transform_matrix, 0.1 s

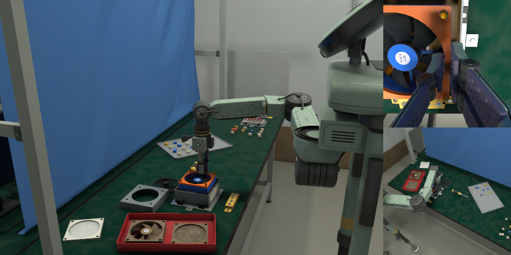R 652 -245 100, 0 0 -100, -2 -100 0, 7. Base. Camera 240 1002 712, 32 -89 -31, -94 -34 -2
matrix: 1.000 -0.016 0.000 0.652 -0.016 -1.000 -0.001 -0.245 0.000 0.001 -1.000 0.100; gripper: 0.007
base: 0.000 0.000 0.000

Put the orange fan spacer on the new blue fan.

matrix: 1.000 -0.016 -0.001 0.652 -0.016 -1.000 -0.001 -0.245 -0.001 0.001 -1.000 0.100; gripper: 0.022
